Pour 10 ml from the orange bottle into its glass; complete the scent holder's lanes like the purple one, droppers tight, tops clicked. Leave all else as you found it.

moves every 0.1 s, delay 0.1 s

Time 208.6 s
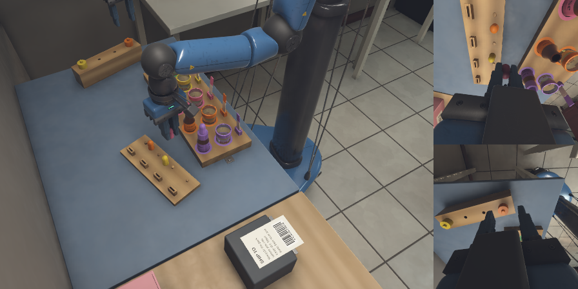C550 R421666521500600500579500562046e496623543 L469675406500600499576500565016e540624441

L501489554501497500500
L500489553501497500500
L500491551501497500500
L500494547500497500500
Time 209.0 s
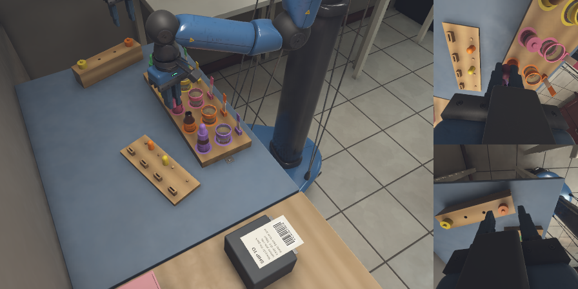C550 R421666521500600500579500562046e495623543 L469670429500600500573500568016e546625447

L500497536
L500499523501499500500
L500500511
hold
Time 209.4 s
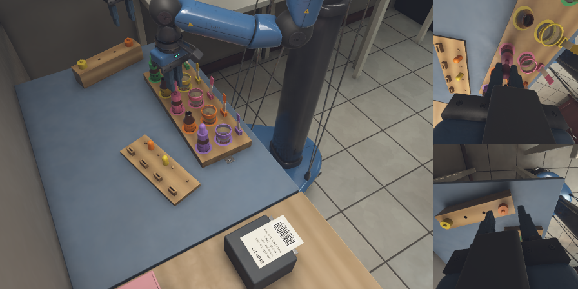C550 R421666521500600500579500562046e496623543 L469668443500600500571500570016e548625448

hold
hold
L500504500
L500508501
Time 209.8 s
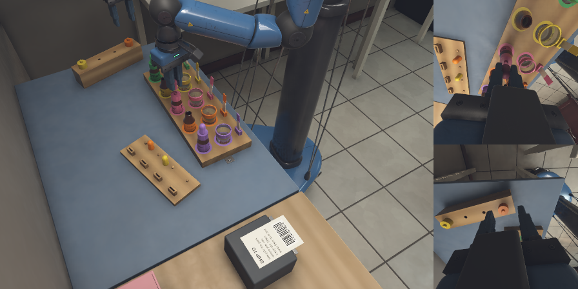C550 R421666521500600500579500562046e496623543 L469669443500600500571500570016e548625448

L501509500
L500509500
L500509500
L500508500
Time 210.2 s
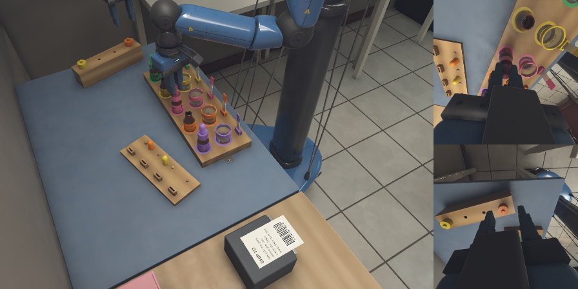C550 R421666521500600500579500562046e496623543 L469673443500600500571500570016e548625448

L500508500
L500508500
L500511500
L500513500
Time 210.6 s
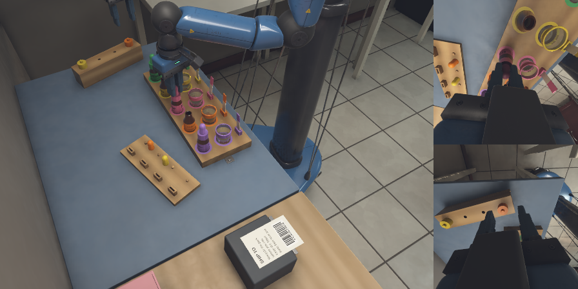C550 R421665521500600500579500562046e496623543 L469674443499600500571501570016e548625448

L500513500
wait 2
L500510499
L500506499
L500503500
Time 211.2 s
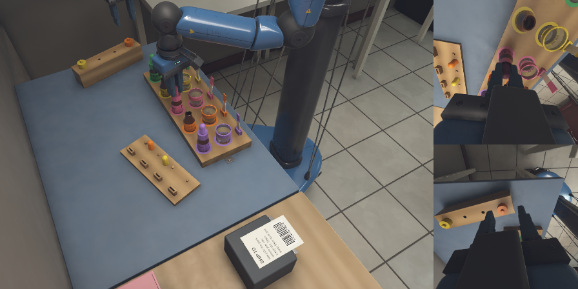C550 R421665521500600500579500562046e496623543 L469674443499600500571501570016e548625448

L500501500
L500500500
hold
hold
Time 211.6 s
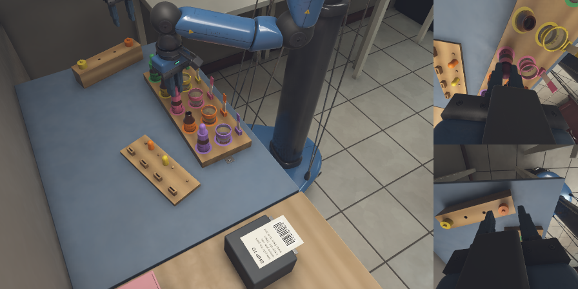C550 R421666521500600500579500562046e495623543 L469674443500600500571500570016e548626448

hold
L500500500500499500519
hold
hold
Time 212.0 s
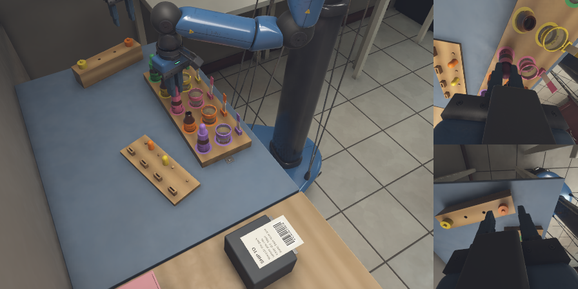C550 R421665521500600500579500562046e495623543 L469674443500600500571500571016e549626448

hold
hold
hold
hold
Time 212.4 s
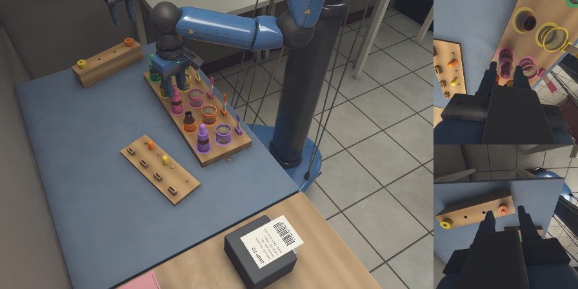C550 R421666521500600500579500562046e496623543 L469674443500600500571500571035e549625448

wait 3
L501493500
L501486499
L500478498
L500473495
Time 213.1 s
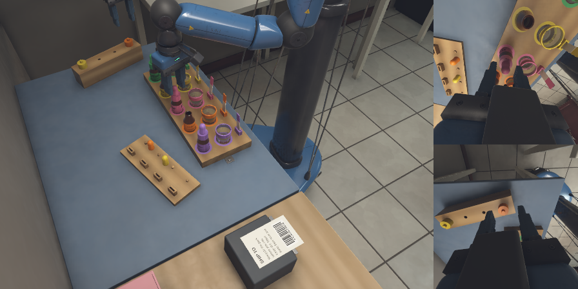C550 R421666521500600500579500562046e496623543 L470670443500600500571500571035e548625448

L502479488
L503489480
L503499474
L503507472
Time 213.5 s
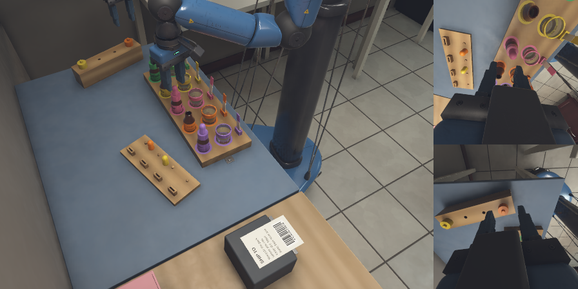C550 R421666521500600500579500562046e496623543 L470663436500600500571500571035e547625448

L503508477
L502506485
L501503493
hold
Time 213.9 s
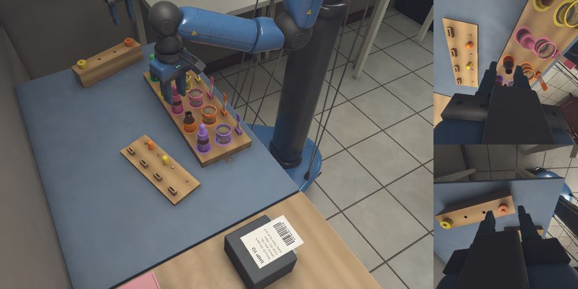C550 R421666521500600500579500562046e496623543 L471666427500600500571500571035e547625447

hold
B500500501
B500500511
B499500528
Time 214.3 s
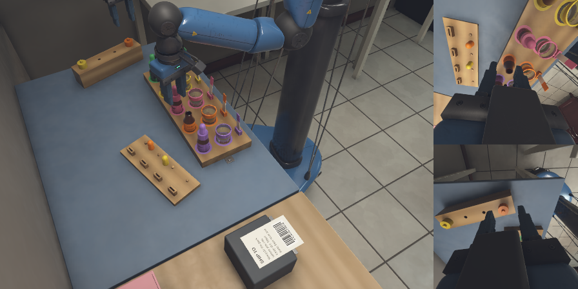C550 R421666520500600500579500562046e495623543 L472666427500600500571500571035e547625447

B499500544
B499500549
B499500543
B499500528
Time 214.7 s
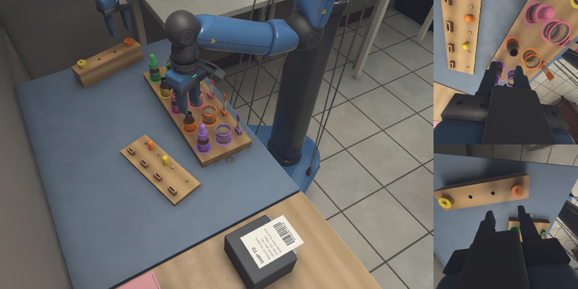C550 R420666503500600500570500572046e492623536 L483666417500600500561500579035e554625447

hold
hold
hold
hold
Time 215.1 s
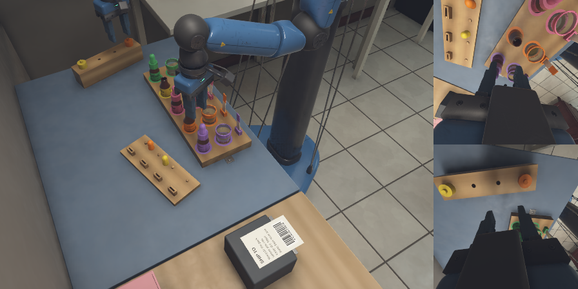C550 R421666499500600500568500574046e491623533 L486666415500600500558500581035e557625447

hold
hold
R502502506500494500503 L507498500
R502506513500488500500 L514497503500499500500
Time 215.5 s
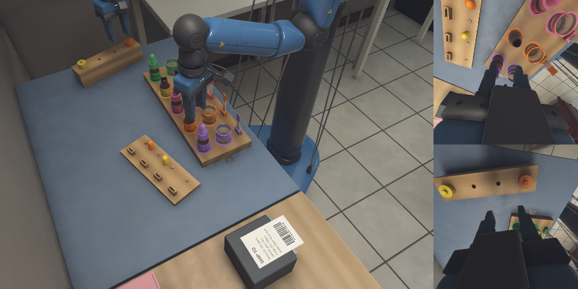C550 R421666499500600500567500575046e491623534 L486666415500600500558500581035e557625447

R502508518500485500500 L525496505
R503509521500483500500 L534495507500498500500
R503509521500482501500 L541497508500498500500
R503508519500483501500 L545500507500498500500
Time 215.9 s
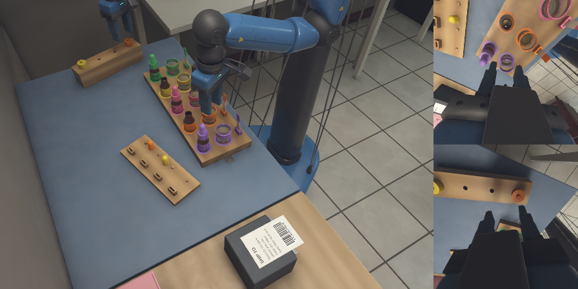C550 R422670507501600500547500588049e494624536 L498664417500600500556500583035e566626451

R503507517500485500500 L546503507500498500500
R502506514501487500500 L544503507500497499500
R501504508501493500500 L540503507
R500501502500498500500 L535503506500498500500
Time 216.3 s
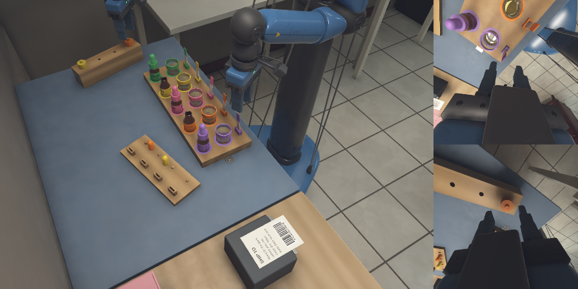C550 R423673514500600500527500596049e498625539 L518665421500600500553500585035e583623461

L526502504
L516501503
L507501501
hold
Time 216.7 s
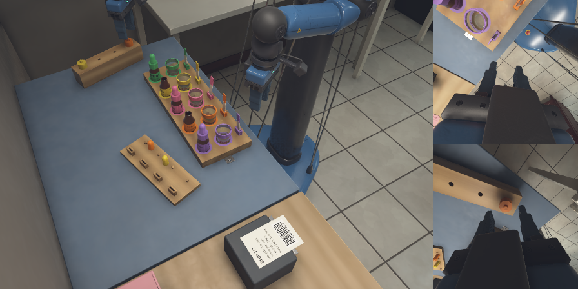C550 R423673514500600500526500596049e498625539 L528666423499600500552500585035e591619470

L500500500
hold
R500501500
R500507501
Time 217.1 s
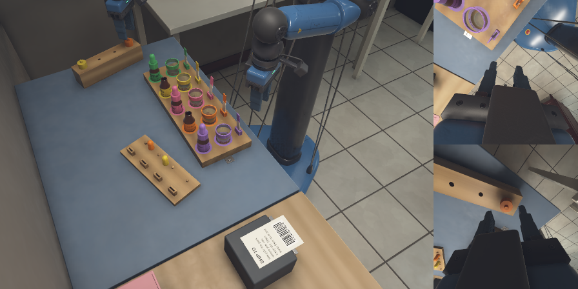C550 R423673514500600500526500596049e498625539 L528666422500600500552500585035e591619470

R499513501
R499517501
R499518500
R500515500
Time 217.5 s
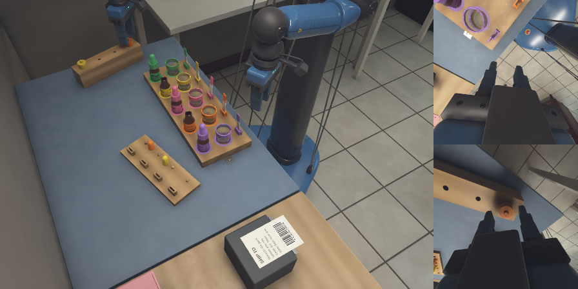C550 R422679514500600500526500596049e498625539 L528666422500600500552500585035e591619470

R500511500
R501506500
hold
hold
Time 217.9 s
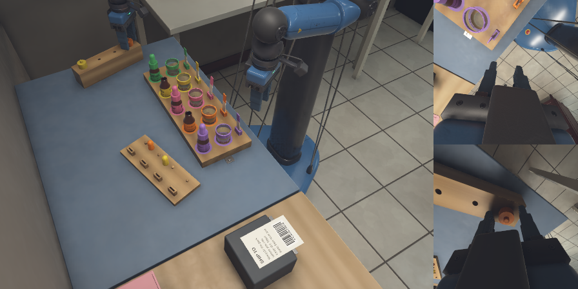C550 R422683514500600500526500596049e498625539 L528666422500600500552500585035e591619470

R500499500500500500465
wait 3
R500500500
hold
hold
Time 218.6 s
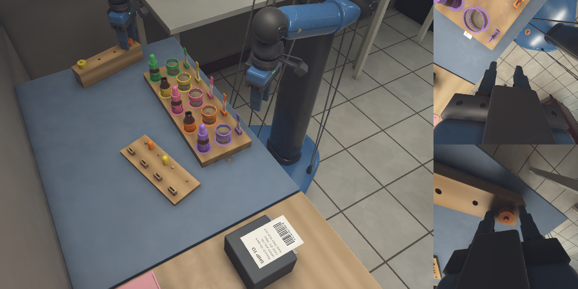C550 R422683514500600500526500596046e498625539 L528666422500600500552500585035e591619470

hold
hold
hold
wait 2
R500491500
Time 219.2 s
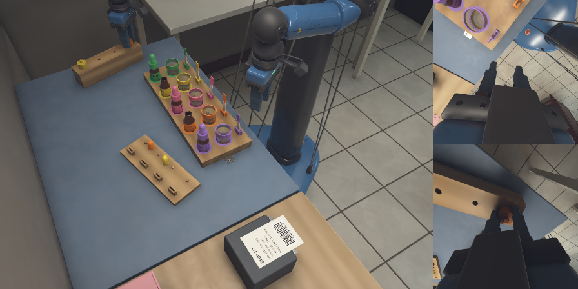C550 R422683514500600500526500596027e498625539 L528666422500600500552500585035e591619470

R500481500
R500468499
R500459497500499500500
R502460490500497500500
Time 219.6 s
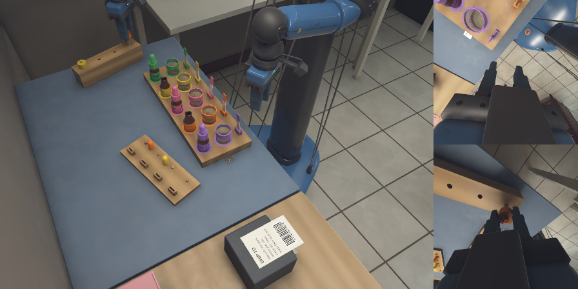C550 R422672514500600500526500597027e498625539 L528666422500600500552500585035e591619470

R505468481500494499500
R509480468500489499500
R512488456500484500500
R516493451500482500500
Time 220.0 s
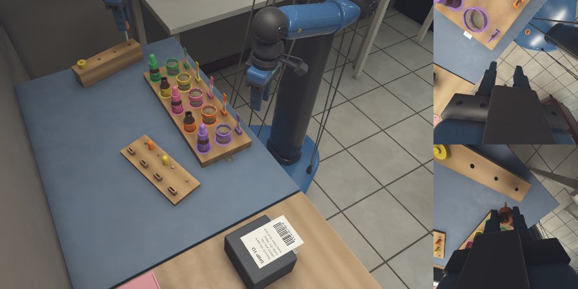C550 R425660503500600500513500599027e495624536 L528666423500600500552500585035e591619470

R518494450500482500500
R519494451499482500500
R521494452499482499500
R523494454500482499500
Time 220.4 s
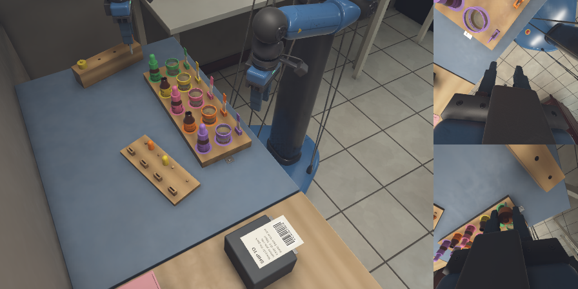C550 R433657481500600500486500599027e493623530 L528666422500600500552500585035e591619470

R525495455500482500500
R526495455499482500500
R528495456499482500500
R530494458499481500500
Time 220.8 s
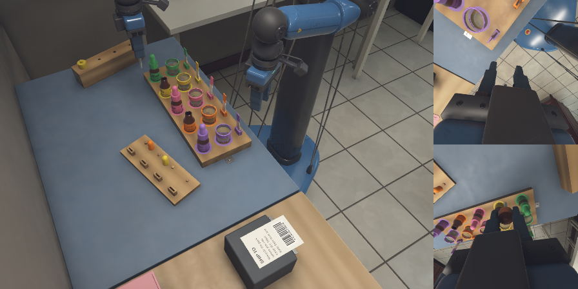C550 R445655461499600500459500591027e492621522 L528666422500600500552500585035e591619470

R532494459500481499500
R534494461500482499500
R535495461499482500500
R536502463499482500500
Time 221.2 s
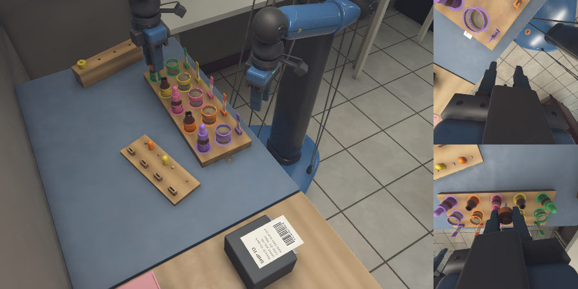C550 R459653443500600500435500576027e494618512 L528666422500600500552500585035e591619470

R536510466500483500500
R534517469500485500500
R530520474499487499500
R522517482499490499500
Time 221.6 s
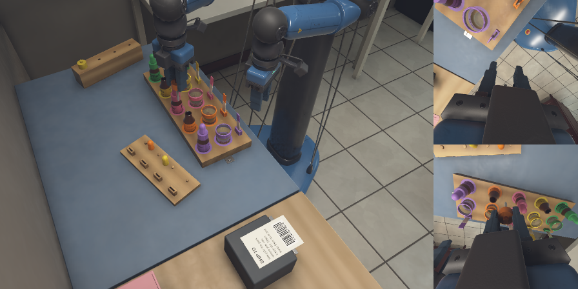C550 R475658428499600501418499557027e498616504 L528666422500600500552500585035e591619470

R513512490499494500500
R506505495
hold
hold
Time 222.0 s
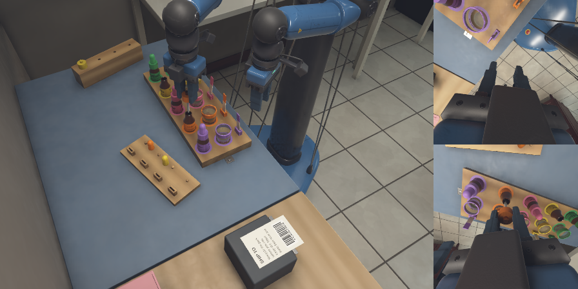C550 R480662424500600500414500551027e500615501 L528666422500600500552500585035e591619470

hold
hold
R499508501
R499517501501500500500
R500522501
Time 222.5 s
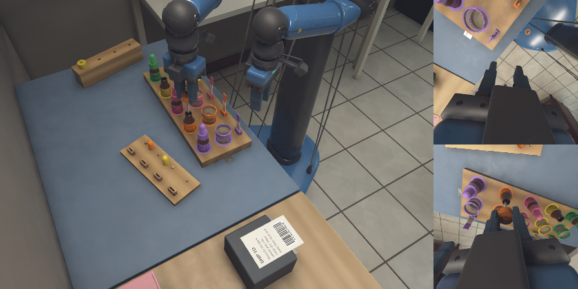C550 R480664424500600500414500551027e500615501 L528666422500600500552500585035e591619470

R500524500
R500520501
R500513500
R500506500
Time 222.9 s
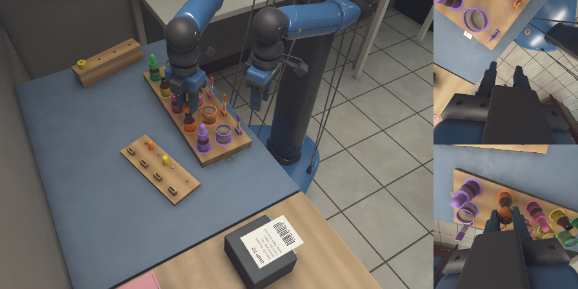C550 R480673425500600501414500551027e500615502 L528666422500600500552500585035e591619470

hold
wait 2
R500500500
R500501500
R500502500499499499500
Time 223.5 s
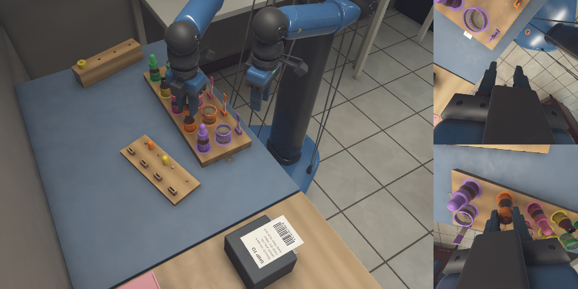C550 R480675425500600500414500551027e500615502 L528666422500600500552500585035e591619470

R500503500
R500503500500500500500
R501503500
R501503500
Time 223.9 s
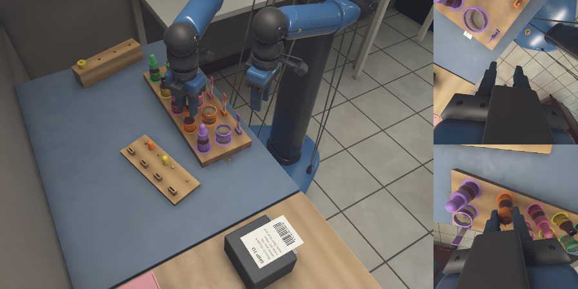C550 R480676425500600500414501550027e500615502 L528666422500600500552500585035e591619470

R500503500
R500503500
R500502500
hold
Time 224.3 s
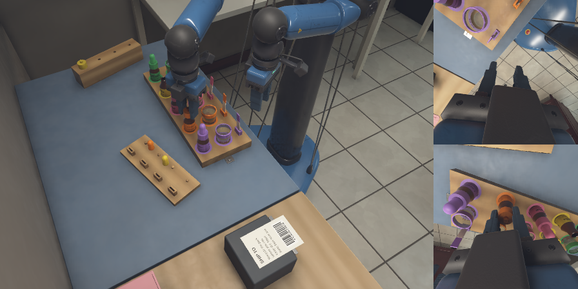C550 R480678425500600500414500550027e500615502 L528666422500600500552500585035e591619470

hold
hold
hold
hold
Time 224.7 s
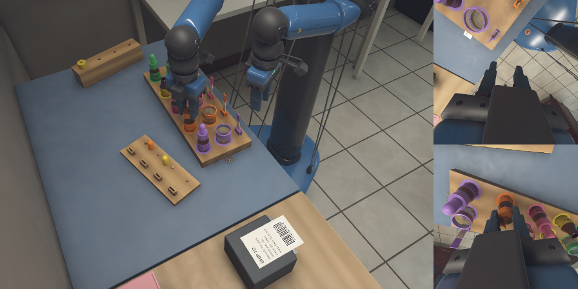C550 R480678425500600500414500550027e500615502 L528666422500600500552500585035e591619470

hold
hold
R500501500
R500502500500502500500
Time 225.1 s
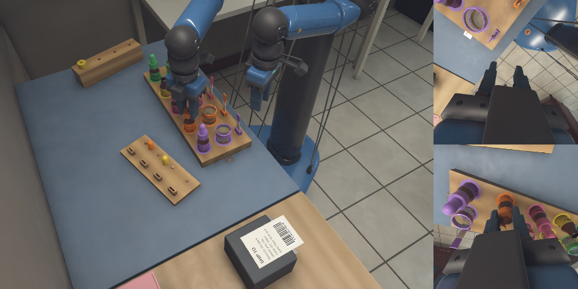C550 R480678425500600500414500550027e500615502 L528666422500600500552500585035e591619470

R500503500500515500500
R500503501500530500500
R500503501500542500500
R500504501500551500500
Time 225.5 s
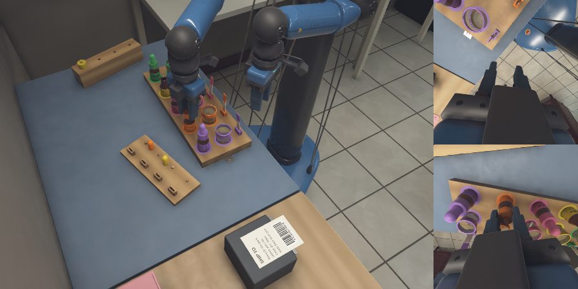C550 R480678424500600500427500569027e500615502 L528666423500600500552500585035e591619470

R500504501500554500500
R500504501500554500500
R500504501500555500500
R500505501500555500500
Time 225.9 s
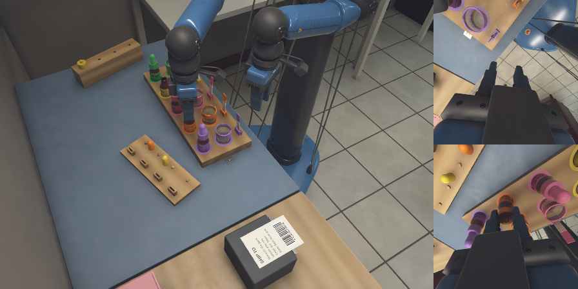C550 R480678424500600500497500600027e500615502 L528666423500600500552500585035e591619470

R500505501500555500500
R500505501500555500500
R500505501500555500500
R500505501500554500500
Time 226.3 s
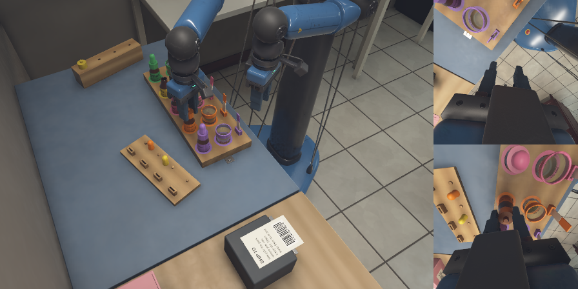C550 R480678424500600500572500570027e500615501 L528666423500600500552500585035e591619470

R500505501500547500500
R500505501500537500500
R500505501500522500500
hold
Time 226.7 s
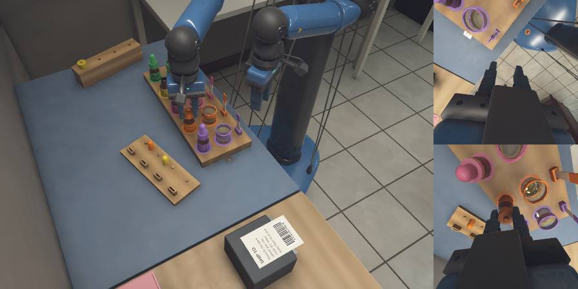C550 R480679424500600500600500508027e500615501 L528666423500600500552500585035e591619470

hold
hold
hold
hold
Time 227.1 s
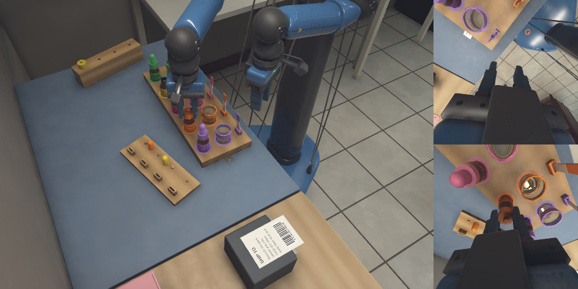C550 R480679424500600500600500501027e500615501 L528666423500600500552500585035e591619470

hold
hold
R500502501
R500500501500500500512
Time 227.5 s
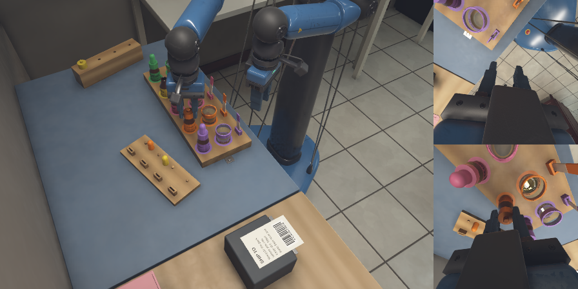C550 R480679424500600500600500501027e500615501 L528666423500600500552500585035e591619470

hold
hold
hold
R501499501500498500500
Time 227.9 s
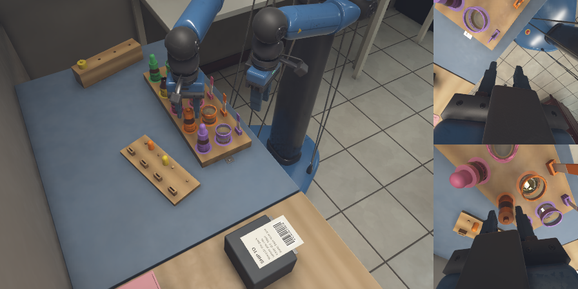C550 R480679424500600500600500501039e500615502 L528666422500600500552500585035e591619470

R501499500500486500500
R500500500500471500500
R499500500500459500500
R500500500500451500500
